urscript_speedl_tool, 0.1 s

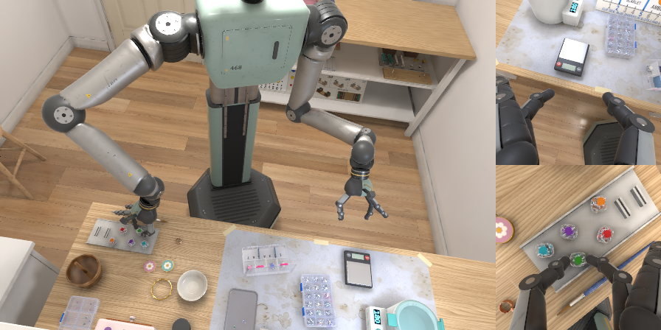R -321 1132 487, -31 92 -22, -75 -10 65, 23, tips 0 -21 145, 23 102 129, 0 19 147, -23 102 129. L 443 1010 507, 4 80 -60, -100 0 -6, 75, tips 0 48 145, 23 -102 130, 0 -45 146, -23 -102 130. Base. Camera 1159, 5 82 57, 100 -7 0

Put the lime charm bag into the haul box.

speedl(in_tool([0.012, 0.003, -0.027, 0.00, 0.00, 0.00]), a=5) # right
rq_move(239) # right
set_thumb([0.000, 0.000, 0.000]) # right
set_index([0.000, -0.020, 0.015]) # right
set_middle([0.000, 0.000, 0.000]) # right
set_ring([0.000, -0.030, 0.025]) # right
speedl(in_tool([0.000, 0.000, 0.000, 0.00, 0.00, 0.00]), a=5) # left
rq_move(103) # left
set_thumb([0.000, 0.000, 0.000]) # left
set_index([0.000, 0.000, 0.000]) # left
set_middle([0.000, 0.000, 0.000]) # left
set_ring([0.000, 0.000, 0.000]) # left
set_base([0.000, 0.000, 0.00])
